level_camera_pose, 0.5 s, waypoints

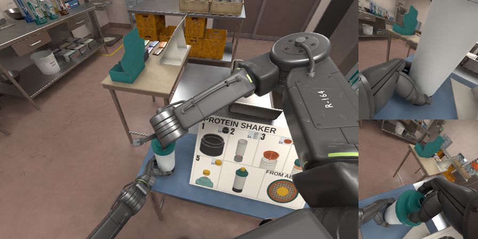R -61 447 318, -1 100 -2, -25 1 97, 48, tips 11 7 104, 18 67 105, 3 69 105, -11 63 102, -23 64 92. L -58 626 317, 76 50 41, 47 0 -88, 65, tips 13 0 104, 18 -78 106, 4 -79 105, -10 -77 102, -23 -76 91. Base. Camera 661, 0 73 68, 100 0 0
R485612329499600498475501597048t500500500i500500500m500500500r500500500l500500500 L485657329576550541547500412065t500500500i500500500m500500500r500500500l500500500 B500500500

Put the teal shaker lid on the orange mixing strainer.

R485612331500600500565500576033t505518498i499489499m500494499r501499500 L485657329576550541548500412050t497464495i499519500m500511500r500506500
